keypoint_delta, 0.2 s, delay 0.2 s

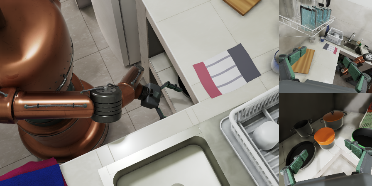R 104 1511 545, 83 55 -12, -14 0 -99, 138. L 97 854 977, 55 47 -69, -78 -3 -63, 138. Camera 2113, -5 93 37, 100 5 0

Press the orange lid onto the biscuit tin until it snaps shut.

done
